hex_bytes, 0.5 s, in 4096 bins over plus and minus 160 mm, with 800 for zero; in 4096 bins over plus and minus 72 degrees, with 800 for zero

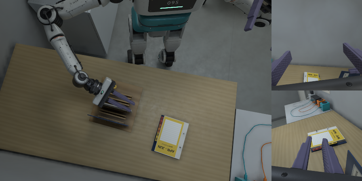R -27 868 90, 83 38 -41, -53 29 -80, 26. L 438 587 299, -41 7 -91, -86 -37 36, 128. Base. Camera 1106, 0 98 19, 100 0 0

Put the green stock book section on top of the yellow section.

6F79505548956F063ACCC800800800800800800000800800800
